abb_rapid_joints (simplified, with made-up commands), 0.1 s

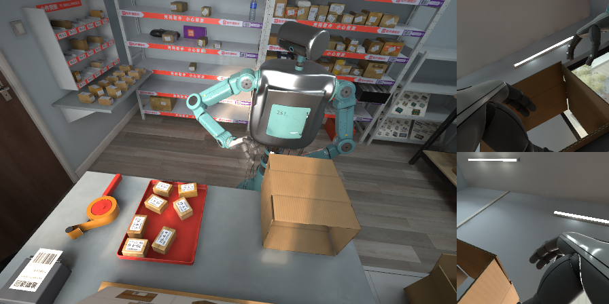R joints 5 63 -38 124 62 35 -13, 428 -170 200, 74 63 -25, 24 11 96, 70, tips 15 4 124, 21 89 125, 4 89 125. L joints 20 25 -92 88 70 86 -52, 348 36 30, 94 -31 -14, -15 -3 -99, 68, tips 15 -7 125, 21 -89 126, 4 -90 126. Torso joints 358. Base. Camera 1109 -249 797, -75 -4 -66, -11 99 6
T_ROB_R: MoveAbsJ [4.7,62.6,-37.6,123.7,62.2,35.2,-13.2], v10, fine, tool0;
T_ROB_R: g_MoveTo 69.7;
T_ROB_R: Set_thumb [15.2,4.3,124.2];
T_ROB_R: Set_index [21.3,88.8,125.3];
T_ROB_R: Set_middle [3.8,89.2,125.2];
T_ROB_L: MoveAbsJ [19.7,25.1,-91.6,88.2,70.5,86.5,-51.8], v10, fine, tool0;
T_ROB_L: g_MoveTo 67.7;
T_ROB_L: Set_thumb [15.0,-7.0,124.7];
T_ROB_L: Set_index [21.1,-88.9,126.0];
T_ROB_L: Set_middle [3.7,-90.4,125.5];
Set_torso [358.3];
Set_base [0.0,0.0,0.0];

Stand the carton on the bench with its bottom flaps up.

T_ROB_R: MoveAbsJ [3.8,66.6,-37.5,122.7,62.3,38.3,-7.7], v200, fine, tool0;
T_ROB_R: g_MoveTo 69.8;
T_ROB_R: Set_thumb [15.4,4.7,124.4];
T_ROB_R: Set_index [21.3,88.5,125.3];
T_ROB_R: Set_middle [3.8,89.4,125.2];
T_ROB_L: MoveAbsJ [21.7,37.9,-93.0,98.6,71.1,84.2,-45.2], v600, fine, tool0;
T_ROB_L: g_MoveTo 70.1;
T_ROB_L: Set_thumb [15.0,-4.7,124.8];
T_ROB_L: Set_index [21.0,-90.1,125.9];
T_ROB_L: Set_middle [3.7,-89.9,124.7];
